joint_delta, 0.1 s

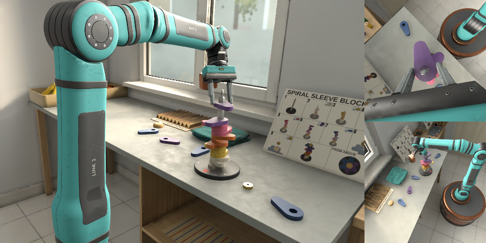R joints -10 -2 98 -19 100 -52, 581 16 262, -21 -37 -90, -87 48 1, 55. Base. Camera -186 -596 467, 66 70 -28, 73 -68 3

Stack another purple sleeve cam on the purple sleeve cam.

R500501539503461514494 B500500500
